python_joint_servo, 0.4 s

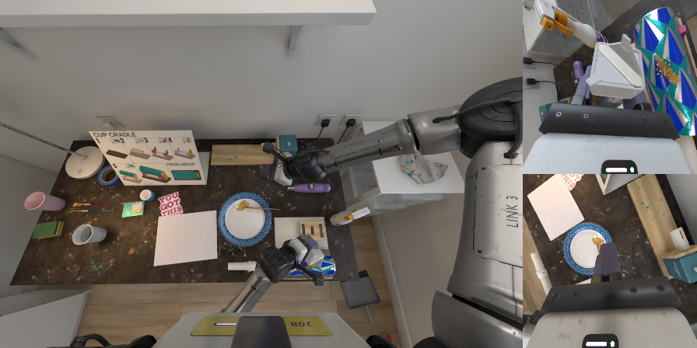R joints 101 26 -136 116 12 -12 -103, 444 -16 302, 18 69 -70, 97 -25 0, 0. L joints -22 -5 -49 117 10 -61 87, 195 -169 198, 21 -76 -61, -69 32 -65, 45. Torso joints 582. Base. Head 0 69. Camera 216 0 865, 36 0 -93, 0 -100 0
right.servo_j([1.761, 0.446, -2.376, 2.032, 0.212, -0.204, -1.789])
right.gripper.move(0.000)
left.servo_j([-0.390, -0.085, -0.847, 2.051, 0.178, -1.069, 1.512])
left.gripper.move(0.045)
torso.move(0.582)
base.move(0.000, 0.000, 0.000)
head.move(0.000, 1.199)

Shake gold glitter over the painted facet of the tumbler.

right.servo_j([1.762, 0.446, -2.377, 2.032, 0.213, -0.204, -1.789])
left.servo_j([-0.358, -0.035, -0.979, 2.026, -0.103, -0.985, 1.361])
left.gripper.move(0.035)
